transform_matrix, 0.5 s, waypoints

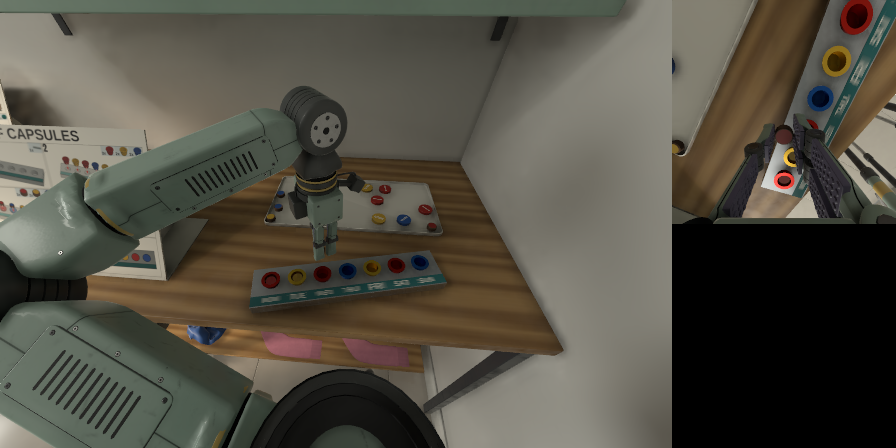R 549 71 880, 1 0 -100, -84 -54 -1, 22. Base. Head 6 45. Camera 237 8 1248, 71 8 -70, 11 -99 0
matrix: 0.542 -0.840 0.011 0.549 -0.840 -0.542 0.001 0.071 0.005 -0.010 -1.000 0.880; gripper: 0.022
base: 0.000 0.000 0.000
head: 0.106 0.777

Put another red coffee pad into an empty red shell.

matrix: 0.244 -0.970 0.007 0.514 -0.970 -0.244 0.001 0.060 0.001 -0.007 -1.000 0.873; gripper: 0.000
